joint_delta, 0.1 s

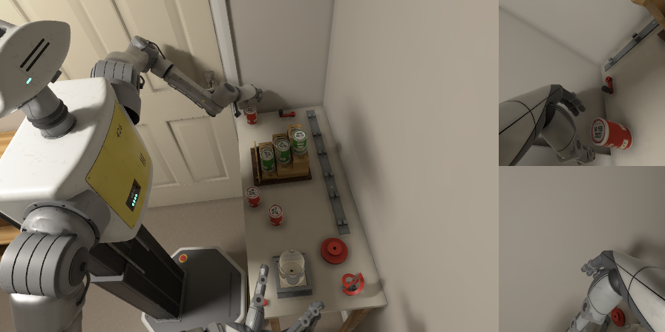R joints -13 35 20 136 -119 49 -83, 476 -255 1267, 54 84 1, 78 -49 -38, 104, tips 9 -10 133, 25 112 135, 7 113 135, -11 113 131. L joints -22 69 -27 103 -11 -58 84, 365 668 923, -9 44 -90, -86 -49 -16, 69, tips 12 -8 134, 26 -93 135, 6 -93 135, -11 -44 71. Torso joints 924. Base. Camera 464 -420 1894, -8 60 -80, 99 0 -11

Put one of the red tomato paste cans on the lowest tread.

R500500500500500500500500 L507486494481489505500501t500500500i500500500m500500500r500500500 B500500500
